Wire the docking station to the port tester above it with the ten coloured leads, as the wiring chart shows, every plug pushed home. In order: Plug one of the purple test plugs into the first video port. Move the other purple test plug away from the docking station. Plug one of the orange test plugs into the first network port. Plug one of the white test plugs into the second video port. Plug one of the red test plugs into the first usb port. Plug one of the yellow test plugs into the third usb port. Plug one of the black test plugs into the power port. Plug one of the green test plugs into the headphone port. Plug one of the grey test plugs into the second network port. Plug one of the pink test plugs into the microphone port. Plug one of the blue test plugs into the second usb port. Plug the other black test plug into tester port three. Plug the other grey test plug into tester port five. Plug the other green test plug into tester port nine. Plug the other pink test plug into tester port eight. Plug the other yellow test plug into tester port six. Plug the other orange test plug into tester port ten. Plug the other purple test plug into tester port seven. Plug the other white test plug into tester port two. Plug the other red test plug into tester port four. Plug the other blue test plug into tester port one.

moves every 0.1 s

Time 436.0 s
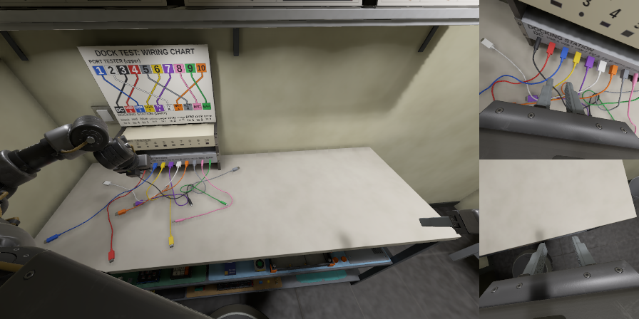C543 R626604301498590543600500505050e656534219 L403629370491588548598499520024e360567304

L504500489494490498500e506473515
L504499489494491499500e507473515
Re500500500 L506500487492488498503e510473517
L508502484489482495500e513473520
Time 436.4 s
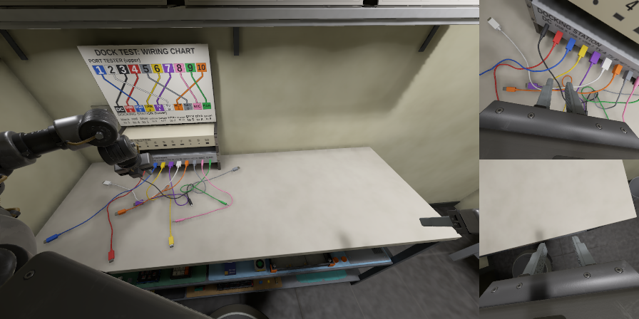C543 R626604301498590543600500505050e656534219 L406628366487592538594499535024e364556311

Re500498499 L509504482488477494511e516474520
L511505480488472493500e516478518
L513506477488468492510e515479515
L515506476490465491500e514477512
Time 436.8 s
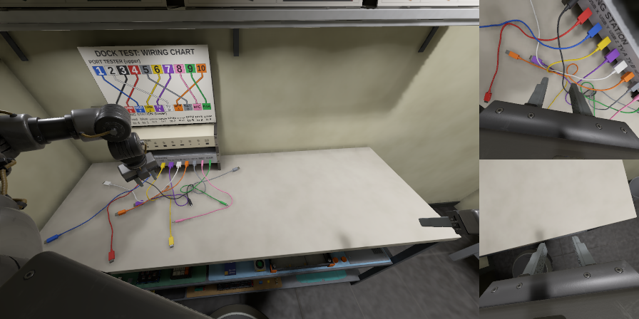C543 R626604301498590544600500505050e656533218 L410631357487598516573499568045e370547317

L516505478493463491505e511481508
L517504482495462492500e506490505
L517506485496461493500e505499505
L517505490498461495500e506502506
